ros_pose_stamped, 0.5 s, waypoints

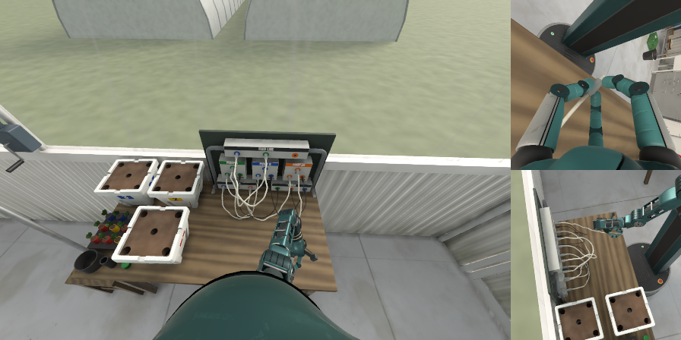R 280 -158 833, -66 36 -66, 13 92 38, 16, tips 0 -12 154, 17 10 152, -15 8 153. Base. Camera 108 -8 1688, 67 -7 -74, -10 -100 0
pose: {position: {x: 0.2803, y: -0.1580, z: 0.8332}, orientation: {x: 0.010, y: -0.910, z: -0.203, w: 0.362}}
gripper: {position: 0.0161}
thumb: {thumb_x: 0.0000, thumb_y: -0.0118, thumb_z: 0.1537}
index: {index_x: 0.0175, index_y: 0.0101, index_z: 0.1524}
middle: {middle_x: -0.0147, middle_y: 0.0085, middle_z: 0.1528}
base: {forward: 0.0000, left: 0.0000, turn_left: 0.000}

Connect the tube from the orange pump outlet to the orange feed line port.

pose: {position: {x: 0.2807, y: -0.1582, z: 0.8633}, orientation: {x: 0.010, y: -0.910, z: -0.203, w: 0.362}}
gripper: {position: 0.0010}
thumb: {thumb_x: 0.0000, thumb_y: 0.0021, thumb_z: 0.1468}
index: {index_x: 0.0173, index_y: 0.0102, index_z: 0.1525}
middle: {middle_x: 0.0018, middle_y: -0.0018, middle_z: 0.1433}
base: {forward: 0.0001, left: 0.0000, turn_left: 0.000}
